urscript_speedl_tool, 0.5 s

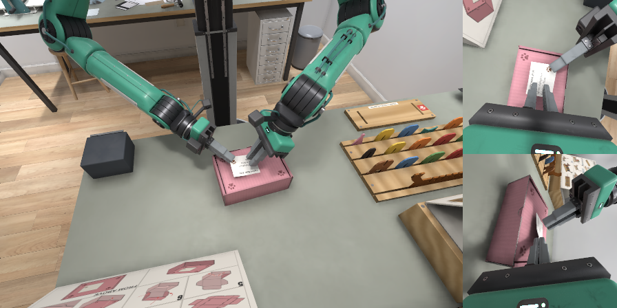R -14 488 348, 80 37 -48, 30 -93 -21, 0. L 49 479 337, -46 88 -13, -28 0 96, 13. Base. Camera 579, -1 80 59, 100 2 0

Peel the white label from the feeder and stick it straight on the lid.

speedl(in_tool([0.001, -0.004, 0.003, -0.02, -0.01, -0.04]), a=5) # right
rq_move(255) # right
speedl(in_tool([-0.017, 0.001, 0.040, 0.00, 0.00, 0.00]), a=5) # left
rq_move(225) # left
set_base([0.000, 0.000, 0.000])
